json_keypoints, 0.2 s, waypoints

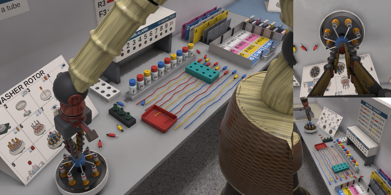R 603 339 187, 19 -7 -98, 34 94 0, 14. Base. Camera 189 764 871, 29 -70 -65, -93 -38 0
{"arm": {"points": [580.7, 347.8, 304.7, 597.6, 323.5, 187.2, 609.1, 355.5, 187.2]}, "base": [0.0, 0.0, 0.000]}

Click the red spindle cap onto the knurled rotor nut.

{"arm": {"points": [579.9, 348.0, 297.7, 598.0, 326.7, 180.2, 607.5, 353.0, 180.2]}, "base": [0.0, 0.1, 0.000]}
